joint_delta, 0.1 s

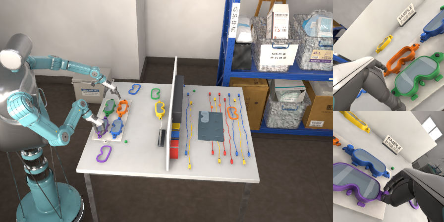R joints 29 -3 -58 84 -17 -102 89, 426 -11 50, -1 1 -100, 80 -61 -1, 12, tips 15 33 125, 21 60 125, 4 60 126. L joints 57 45 -70 64 77 -35 -11, 585 326 67, 0 0 -100, -92 40 0, 72, tips 15 12 123, 15 -106 123, 6 -44 74. Torso joints 388. Base. Camera 258 -1742 1483, 27 75 -60, 94 -34 1

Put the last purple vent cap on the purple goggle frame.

R513508478491522503523488t500508498i500496499m500496499 L500501500502499499502499t501499500i500501501m500500499 B500500500
